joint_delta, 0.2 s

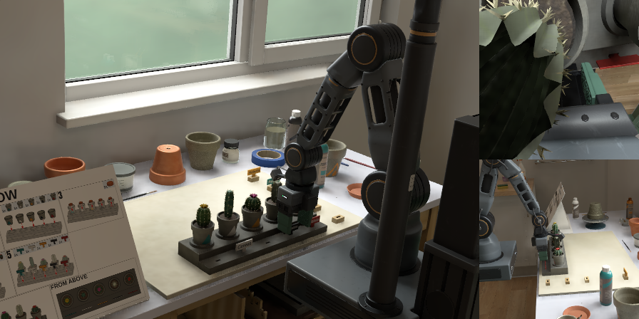R joints -4 12 145 -1 22 3, 331 17 64, 3 0 -100, 2 -100 0, 61. Torso joints 434. Base. Camera -789 1238 846, 69 -63 -35, -65 -75 7

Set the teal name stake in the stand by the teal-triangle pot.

R507421486502593491504 B500500500
